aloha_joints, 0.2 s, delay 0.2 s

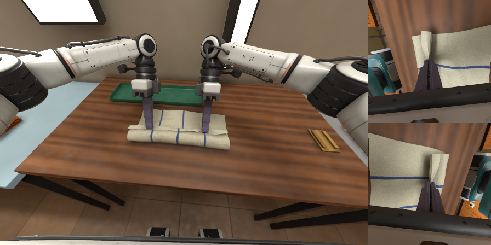R joints 91 14 -91 64 -67 105 -33, 450 -70 50, -44 3 -90, -90 5 44, 3. L joints 94 20 -95 65 112 -107 -47, 465 140 49, -43 3 -90, 90 -6 -43, 2. Torso joints 299. Base. Head 1 48. Camera 149 1 416, 67 1 -74, 2 -100 0
[1.638, 0.349, -1.663, 1.129, 1.953, -1.870, -0.823, 0.02, 1.596, 0.239, -1.583, 1.117, -1.171, 1.837, -0.581, 0.02, 0.299, 0.000, 0.000, 0.000, 0.020, 0.839]

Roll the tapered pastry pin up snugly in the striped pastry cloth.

[1.634, 0.341, -1.662, 1.112, 1.950, -1.874, -0.833, 0.15, 1.594, 0.232, -1.585, 1.100, -1.177, 1.838, -0.590, 0.15, 0.299, 0.000, 0.000, 0.000, 0.021, 0.839]
